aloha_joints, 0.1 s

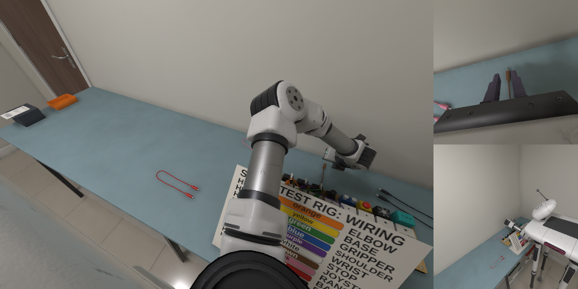R joints -14 111 125 93 117 49 -95, 884 -204 79, 65 1 -76, -2 -100 -2, 23. Torso joints 668. Base. Camera 243 36 642, 63 31 -71, 44 -90 0
[-0.253, 1.939, 2.188, 1.627, 2.047, 0.861, -1.664, 0.21, 0.668, 0.000, 0.000, 0.000]

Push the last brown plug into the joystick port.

[-0.237, 1.940, 2.297, 1.655, 2.250, 0.739, -1.813, 0.21, 0.670, 0.000, 0.000, 0.000]
